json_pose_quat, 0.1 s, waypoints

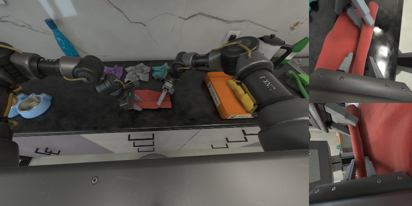R 446 -46 32, -75 50 -44, 50 -1 -86, 26. L 441 64 36, 8 -50 -86, -100 0 -9, 46. Base. Head -3 56. Camera 121 -3 520, 56 -3 -83, -5 -100 0
{"right": {"position": [0.446, -0.046, 0.032], "rotation": [0.497, -0.685, -0.500, 0.183], "gripper": 0.026}, "left": {"position": [0.441, 0.064, 0.036], "rotation": [0.150, 0.673, -0.692, 0.212], "gripper": 0.046}, "base": [0.000, 0.000, 0.000], "head": [-0.054, 0.979]}

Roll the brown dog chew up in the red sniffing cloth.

{"right": {"rotation": [0.498, -0.684, -0.501, 0.182], "gripper": 0.023}, "left": {"position": [0.441, 0.063, 0.035], "rotation": [0.121, 0.663, -0.698, 0.241]}, "base": [0.000, 0.000, -0.001], "head": [-0.058, 0.978]}
